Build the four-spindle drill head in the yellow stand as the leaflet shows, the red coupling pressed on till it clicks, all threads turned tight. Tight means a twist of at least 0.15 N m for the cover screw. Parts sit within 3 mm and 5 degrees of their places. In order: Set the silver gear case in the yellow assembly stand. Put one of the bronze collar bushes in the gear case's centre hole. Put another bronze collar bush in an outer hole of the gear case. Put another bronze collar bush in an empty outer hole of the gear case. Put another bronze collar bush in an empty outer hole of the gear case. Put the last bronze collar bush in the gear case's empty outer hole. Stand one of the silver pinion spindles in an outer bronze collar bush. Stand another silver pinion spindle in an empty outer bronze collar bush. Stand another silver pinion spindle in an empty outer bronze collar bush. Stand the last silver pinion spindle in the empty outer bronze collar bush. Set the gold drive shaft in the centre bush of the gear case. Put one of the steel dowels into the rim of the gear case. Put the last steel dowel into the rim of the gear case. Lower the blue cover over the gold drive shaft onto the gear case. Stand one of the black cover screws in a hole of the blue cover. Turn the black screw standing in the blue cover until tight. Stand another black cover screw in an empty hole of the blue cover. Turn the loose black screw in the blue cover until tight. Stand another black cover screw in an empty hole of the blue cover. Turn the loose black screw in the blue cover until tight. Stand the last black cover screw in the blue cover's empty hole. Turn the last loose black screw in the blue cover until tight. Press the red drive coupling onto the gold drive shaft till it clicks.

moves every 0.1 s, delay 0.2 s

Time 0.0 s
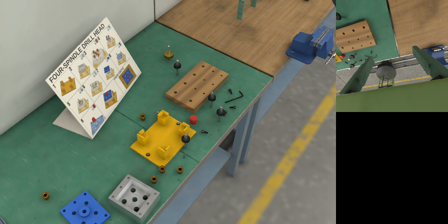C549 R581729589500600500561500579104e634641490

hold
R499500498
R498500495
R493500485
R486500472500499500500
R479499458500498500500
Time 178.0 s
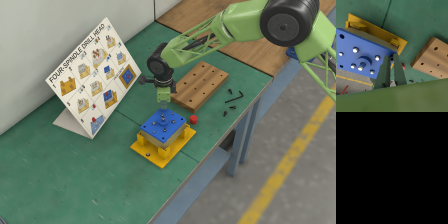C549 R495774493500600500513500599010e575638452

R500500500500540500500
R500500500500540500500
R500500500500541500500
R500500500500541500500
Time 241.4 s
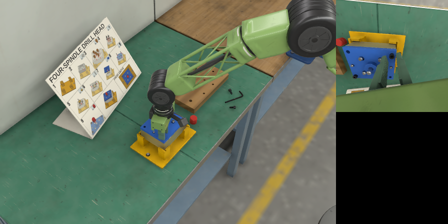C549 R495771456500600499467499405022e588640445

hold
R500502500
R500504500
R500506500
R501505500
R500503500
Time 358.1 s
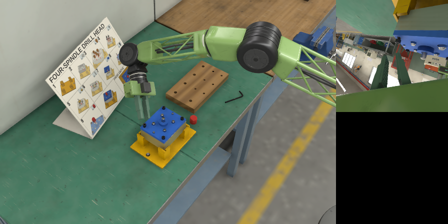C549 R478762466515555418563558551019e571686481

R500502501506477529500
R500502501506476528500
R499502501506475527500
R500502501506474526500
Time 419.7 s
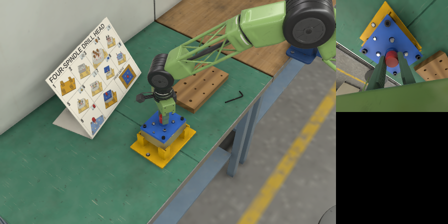C549 R495770474500600500463500593035e588641455

hold
hold
R500497500500500500540
R500492500500500500540
R500481500500500500540
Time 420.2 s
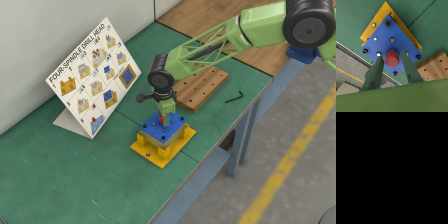C549 R495770474500600500463500593044e589641455

R500470501500500500540
R500461500500500500537
R501457500
R505456499
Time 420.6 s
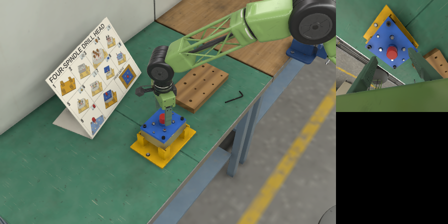C549 R495757474500600500463500593095e593636454

R510455498
R518460496
R524468494
R525480494
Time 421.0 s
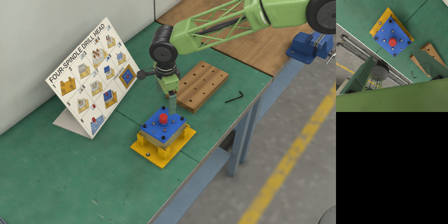C549 R499738473500600500463500593104e602625452

R522491495
R515498497
R508498498
R503500499
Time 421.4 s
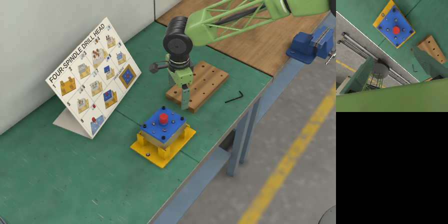C549 R509732471500600500463500593104e610617451

hold
hold
hold
hold
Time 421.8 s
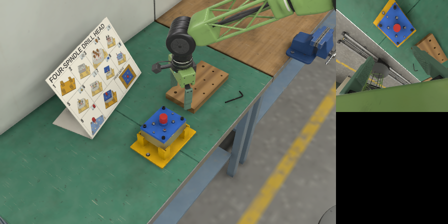C549 R510732471500600500463500593104e611617450

hold
hold
hold
hold
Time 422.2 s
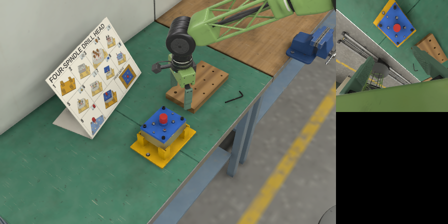C549 R510732471500600500463500593104e610617450

hold
hold
hold
hold
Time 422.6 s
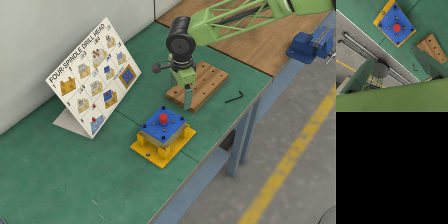C549 R510732471500600500463500593104e610617450

done
